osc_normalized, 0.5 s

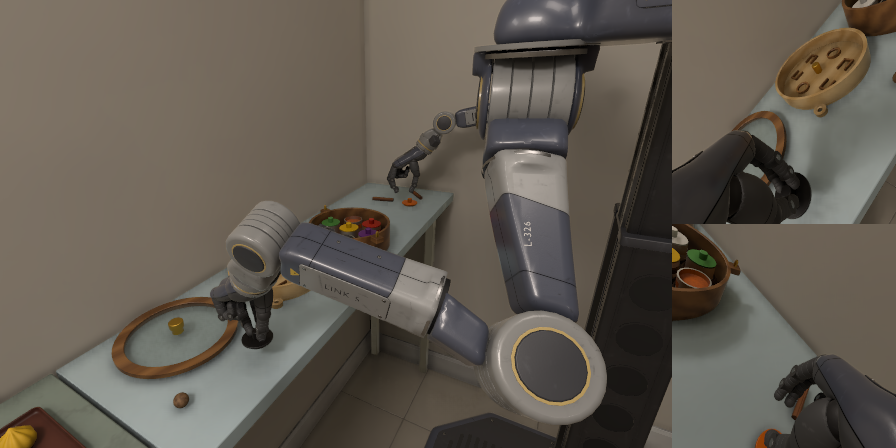R 462 -367 67, 1 2 -100, 95 31 1, 32, tips 15 23 125, 23 70 125, 6 70 125, -10 40 66, -21 39 60. L 410 390 61, 0 0 -100, -93 37 0, 5, tips 15 -35 124, 25 -53 126, 6 -58 125, -10 -41 57, -21 -41 52. Base. Camera 30 731 448, 50 -78 -39, -85 -52 -5

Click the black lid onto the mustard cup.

[-0.019, -0.193, -0.096, 0.004, 0.001, -0.020, 0.33, 0.000, 0.000, 0.000, 0.000, 0.000, 0.000, 0.000, 0.000, 0.000, 0.000, 0.000, 0.000, 0.000, 0.000, 0.000, 0.117, -0.752, 0.089, 0.000, 0.000, 0.000, 1.00, 0.005, 0.005, 0.003, 0.003, -0.010, 0.007, -0.001, -0.004, 0.008, -0.002, -0.014, -0.012, -0.003, -0.007, -0.005, 0.000, 0.000, 0.000]
